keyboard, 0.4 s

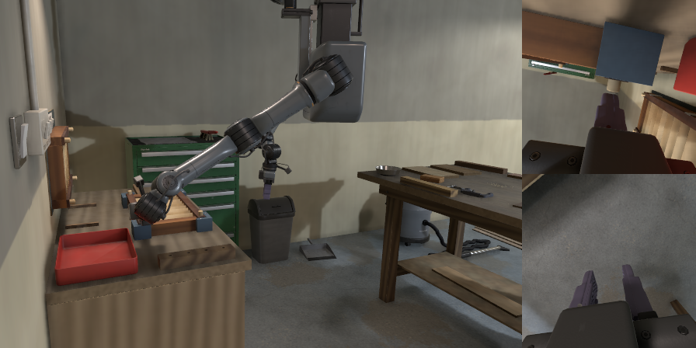R 33 460 1779, -9 100 3, -4 -3 100, 35. L -376 375 1218, -38 31 87, -91 2 -40, 0. Base. Camera 458, 0 20 98, 100 -2 0

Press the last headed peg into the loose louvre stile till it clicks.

L> a1 r55 z40
